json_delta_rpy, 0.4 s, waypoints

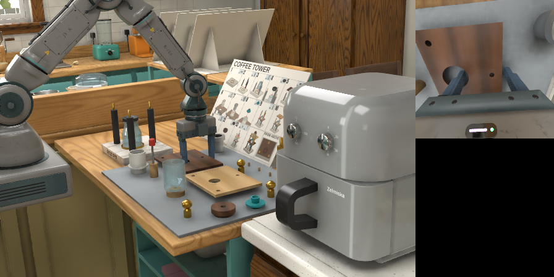R 560 -89 918, 1 -1 -100, 100 1 1, 79. Base. Camera -154 -1482 1422, 46 85 -27, 87 -48 -5

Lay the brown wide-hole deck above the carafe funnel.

{"arm": {"position": {"x": -0.2, "y": 0.2, "z": 0.6}, "rotation": {"roll": 0.4, "pitch": 0.6, "yaw": -0.1}, "grip": 0.51}}
